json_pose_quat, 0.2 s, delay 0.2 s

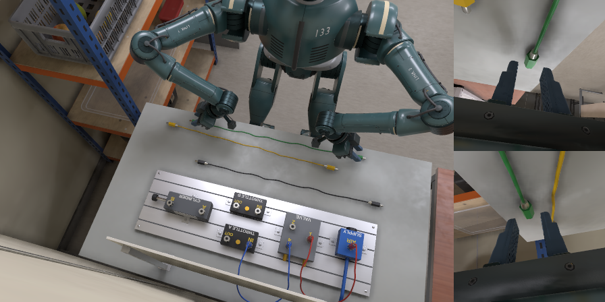R 311 -315 793, 0 -64 -77, 100 1 -1, 30. L 307 270 793, -1 64 -77, -100 -1 1, 30. Base. Camera 871 63 1893, -38 -19 -91, -28 96 -8
{"right": {"position": [0.311, -0.315, 0.793], "rotation": [0.238, 0.661, 0.669, -0.243], "gripper": 0.030}, "left": {"position": [0.307, 0.270, 0.793], "rotation": [0.238, -0.666, 0.663, 0.244], "gripper": 0.030}, "base": [0.000, 0.000, 0.000]}

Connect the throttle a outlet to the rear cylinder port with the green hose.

{"right": {"position": [0.311, -0.317, 0.775], "rotation": [0.239, 0.661, 0.669, -0.242]}, "left": {"position": [0.307, 0.271, 0.775], "rotation": [0.239, -0.666, 0.663, 0.243]}}
